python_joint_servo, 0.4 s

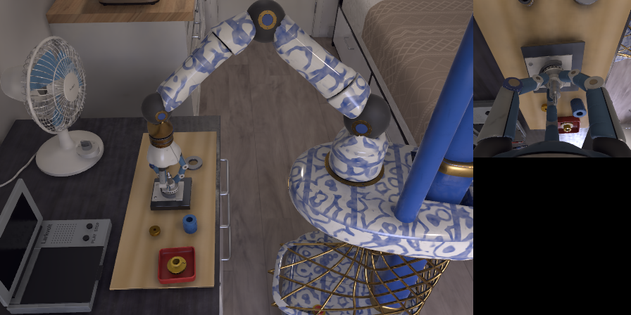R joints 15 49 41 92 -37 53 -120, 561 113 68, 0 1 -100, -93 37 0, 21, tips 0 -14 145, 19 10 146, -18 9 146. Torso joints 473. Base. Camera 211 856 911, 15 -71 -69, -98 -20 -1
arm.servo_j([0.261, 0.848, 0.710, 1.599, -0.642, 0.933, -2.090])
arm.gripper.move(0.021)
arm.move_thumb(0.000, -0.014, 0.145)
arm.move_index(0.019, 0.010, 0.146)
arm.move_middle(-0.018, 0.009, 0.146)
torso.move(0.473)
base.move(0.000, 0.000, 0.000)

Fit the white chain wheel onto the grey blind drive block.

arm.servo_j([0.252, 0.868, 0.695, 1.603, -0.658, 0.906, -2.080])
arm.gripper.move(0.007)
arm.move_thumb(0.000, -0.009, 0.143)
arm.move_index(0.011, 0.006, 0.143)
arm.move_middle(-0.009, 0.002, 0.141)
